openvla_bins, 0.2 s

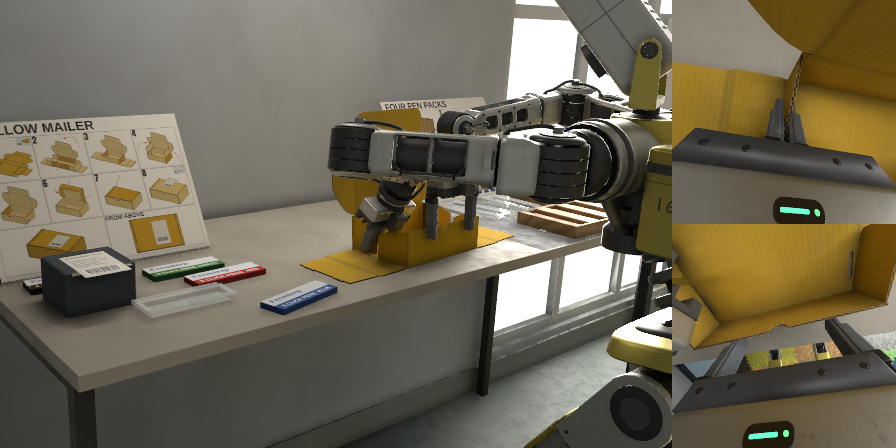R 236 9 1563, -1 97 24, 74 -15 65, 107. L 66 44 1577, -35 74 58, 75 -15 65, 3. Base. Camera 474, 4 -96 -26

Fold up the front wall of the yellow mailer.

129 128 127 128 128 128 250 128 128 128 130 126 130 9 128 128 128
